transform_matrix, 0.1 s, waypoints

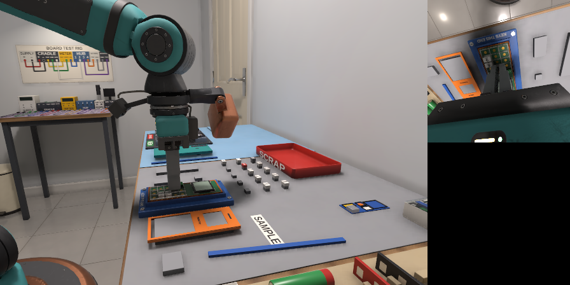R 526 -115 39, 0 0 -100, -11 99 0, 5. Camera 547 -539 211, 12 96 -24, 99 -13 -2
matrix: -0.994 -0.109 -0.002 0.526 -0.109 0.994 0.001 -0.115 0.002 0.001 -1.000 0.039; gripper: 0.005

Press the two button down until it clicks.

matrix: -0.994 -0.112 -0.003 0.551 -0.112 0.994 0.000 -0.078 0.003 0.000 -1.000 0.049; gripper: 0.026
